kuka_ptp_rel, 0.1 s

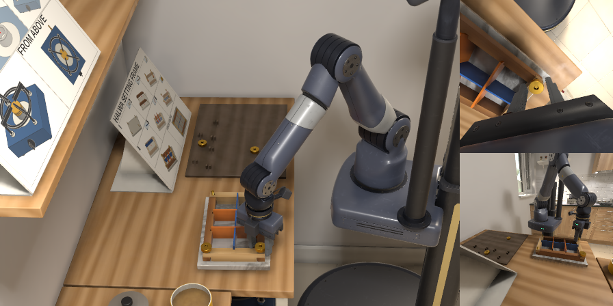R joints -59 40 89 0 51 165, 297 388 915, 0 0 -100, -96 29 0, 39. Torso joints 521. Base. Camera -83 1519 2138, 29 -74 -61, -94 -34 -4

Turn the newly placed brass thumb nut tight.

PTP_REL {A1 -0.07, A2 0.06, A3 0.03, A4 -0.05, A5 -0.10, A6 -11.65}
